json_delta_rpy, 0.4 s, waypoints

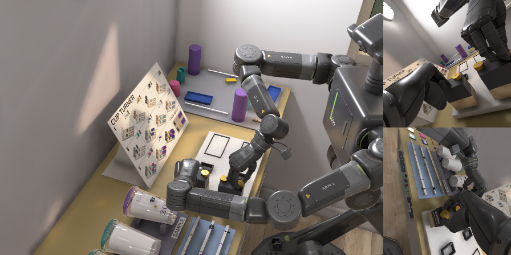R 384 74 925, 1 0 -100, 92 38 1, 16, tips 12 31 124, 25 61 125, 10 63 125, -10 43 56, -22 42 51. L 536 37 917, -16 -52 -84, 18 82 -55, 0, tips 21 -44 80, 17 -50 125, 6 -43 75, -10 -40 67, -22 -39 60. Base. Camera 669 1136 2029, -8 -77 -63, -100 6 6

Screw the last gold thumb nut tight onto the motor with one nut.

{"right": {"position": {"x": -1.2, "y": 2.3, "z": 0.3}, "rotation": {"roll": 0.0, "pitch": 0.1, "yaw": 0.1}, "grip": 0.19, "thumb": {"thumb_x": 0.3, "thumb_y": -1.7, "thumb_z": 0.2}, "index": {"index_x": 0.6, "index_y": 0.9, "index_z": 0.0}, "middle": {"middle_x": -0.6, "middle_y": 0.5, "middle_z": 0.5}, "ring": {"ring_x": -0.2, "ring_y": 0.2, "ring_z": -0.3}, "little": {"little_x": 0.4, "little_y": 0.0, "little_z": 0.0}}, "left": {"position": {"x": -1.4, "y": -1.1, "z": -14.9}, "rotation": {"roll": 0.9, "pitch": 0.2, "yaw": 0.1}, "thumb": {"thumb_x": 0.1, "thumb_y": -0.2, "thumb_z": -0.4}, "index": {"index_x": -1.2, "index_y": -3.2, "index_z": 0.4}, "middle": {"middle_x": 0.3, "middle_y": 0.0, "middle_z": 0.8}, "ring": {"ring_x": 0.1, "ring_y": 0.2, "ring_z": 0.6}, "little": {"little_x": -0.4, "little_y": 0.0, "little_z": 0.7}}, "base": {"forward": 0.0, "left": 0.3, "turn_left": 0.0}}
